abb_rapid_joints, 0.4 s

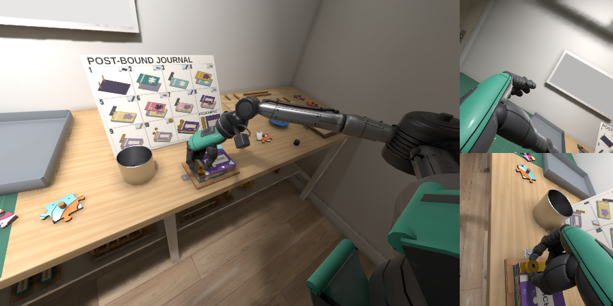R joints 106 78 -100 112 105 -49 -28, 499 -247 58, -2 0 -100, 57 82 -1, 6, tips 10 32 124, 21 61 125, 6 45 69, -10 42 61, -21 40 55. L joints -10 12 70 140 104 -57 26, 364 393 286, 69 -71 -14, -69 -60 -41, 96, tips 15 12 123, 21 -106 124, 4 -106 125, -13 -107 122, -28 -104 102. Torso joints 153. Base. Head -37 29. Camera 181 -54 440, 56 -52 -64, -58 -80 15
T_ROB_R: MoveAbsJ [106.2,78.0,-99.8,112.1,104.5,-49.4,-28.0], vmax, fine, tool0;
T_ROB_R: g_MoveTo 5.9;
T_ROB_R: Set_thumb [9.5,32.1,124.0];
T_ROB_R: Set_index [20.6,61.0,124.9];
T_ROB_R: Set_middle [6.4,45.0,69.0];
T_ROB_R: Set_ring [-10.0,41.5,61.1];
T_ROB_R: Set_little [-21.3,40.2,55.4];
T_ROB_L: MoveAbsJ [-10.0,12.0,70.0,140.3,103.9,-56.6,25.8], vmax, fine, tool0;
T_ROB_L: g_MoveTo 96.0;
T_ROB_L: Set_thumb [15.0,12.0,123.1];
T_ROB_L: Set_index [21.1,-105.6,124.2];
T_ROB_L: Set_middle [4.0,-106.2,125.3];
T_ROB_L: Set_ring [-12.6,-106.9,121.5];
T_ROB_L: Set_little [-28.1,-104.4,102.2];
Set_torso [152.9];
Set_base [0.0,0.0,0.0];
Set_head [-36.7,29.1];

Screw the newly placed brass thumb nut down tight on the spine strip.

T_ROB_R: MoveAbsJ [106.2,78.0,-99.8,112.2,104.5,-49.4,-27.9], vmax, fine, tool0;
T_ROB_R: g_MoveTo 6.7;
T_ROB_R: Set_thumb [15.8,29.7,123.3];
T_ROB_R: Set_index [15.3,65.1,124.9];
T_ROB_R: Set_middle [6.4,45.0,68.2];
T_ROB_R: Set_ring [-10.1,41.5,60.6];
T_ROB_R: Set_little [-21.3,40.3,55.1];
Set_base [0.0,0.1,0.0];
